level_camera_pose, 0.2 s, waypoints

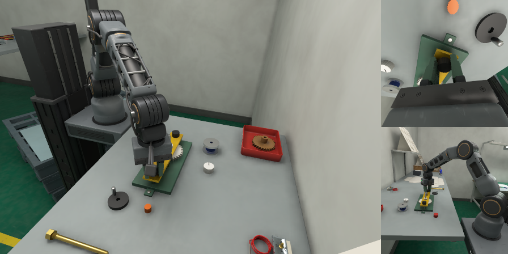R -84 420 437, -1 100 0, -95 -1 -31, 27. Base. Camera 482, 3 53 85, 100 -5 0
R479605359499600500405499469027 B500500500

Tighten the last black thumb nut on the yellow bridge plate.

R479605359499600500411499546000
